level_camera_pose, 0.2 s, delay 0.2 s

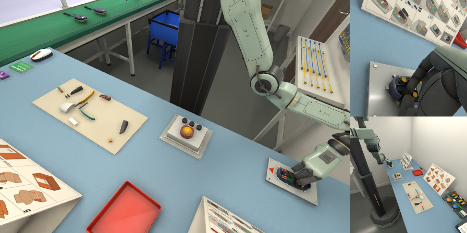R 568 599 226, -5 100 -3, -85 -6 -52, 2, tips 22 41 129, 24 71 131, 8 53 82, -13 50 73. Base. Camera 621, 9 76 64, 99 -11 0
R642650306495600497415494448002t500500500i500500500m500500500r500500500 B500500500

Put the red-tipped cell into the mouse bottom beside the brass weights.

R642649306495600497415494448003i499502500m499500507r500499506
